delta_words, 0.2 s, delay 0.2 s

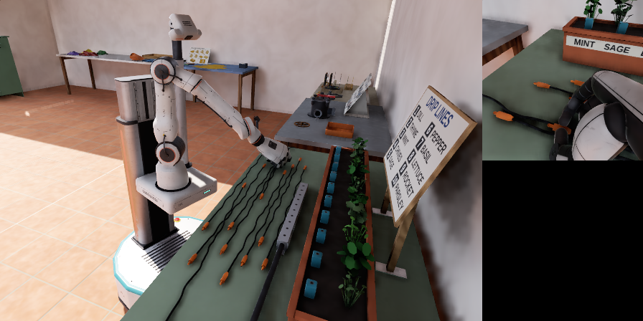R 208 619 1296, 18 86 48, 93 1 -36, 0, tips 25 51 154, 27 78 158, 9 64 89, -14 61 80, -31 59 72. Base. Camera 1420, 1 43 90, 100 -3 0

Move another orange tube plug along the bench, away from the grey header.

R down 2 away 1 tipaway 0 open 3t500497500i499508498m500498515r500497508l501497509 B500500500
